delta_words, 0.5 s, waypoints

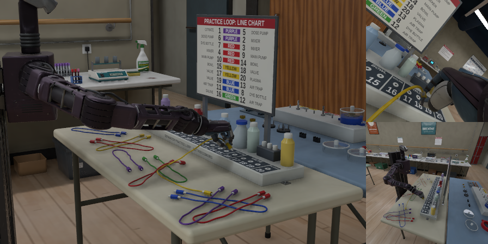R 144 424 1532, 46 86 24, 82 -51 26, 3, tips 10 27 104, 14 46 105, 5 38 53, -9 36 47, -18 35 43. Base. Camera 526, 0 22 97, 100 0 0

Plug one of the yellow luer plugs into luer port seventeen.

R right 24 up 5 away 7 tipaway 24 cw 22 tipleft 14 close 3t503510497i501492497m500500500r500500500l500500500
